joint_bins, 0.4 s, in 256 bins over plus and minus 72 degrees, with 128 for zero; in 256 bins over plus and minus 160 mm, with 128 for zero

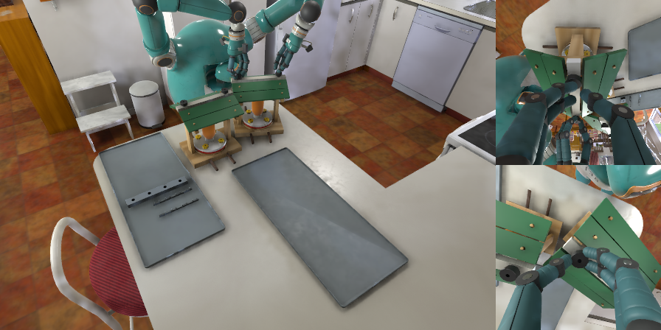R joints 155 50 -107 111 -38 73 141, 310 -25 264, 0 0 -100, -38 92 0, 16, tips 0 -17 144, 12 15 145, -12 17 146. L joints 141 71 -110 100 -30 79 18, 385 124 281, -20 -37 -91, 89 -46 0, 4, tips 0 11 146, 12 -10 147, -12 -10 146. Torso joints 472. Base. Camera 1319 -614 874, -61 39 -69, 53 85 0

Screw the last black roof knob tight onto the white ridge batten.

125 129 129 125 125 130 118 2 128 125 130 128 130 129 128 130 129 128 128 128 128 128 128 128 12 128 128 128 128 128 128 128 128 128 128 128 128 128
